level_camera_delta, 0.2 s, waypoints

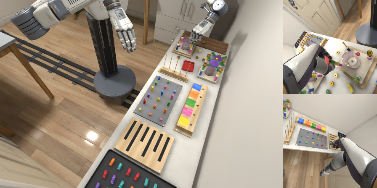R -54 428 601, 0 100 0, 61 0 -79, 96, tips 15 -12 123, 21 106 124, 4 106 125, -13 107 122, -28 104 102. L 365 596 861, 0 100 -1, 85 1 53, 12, tips 15 -29 124, 16 -66 125, 6 -45 65, -10 -42 58, -22 -40 52. Base. Camera 1517, 3 81 58, 100 -4 0

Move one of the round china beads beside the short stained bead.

R500500500 L500500500501500499502t500502500i500499500m500501507r500501504l500501504 B500500500
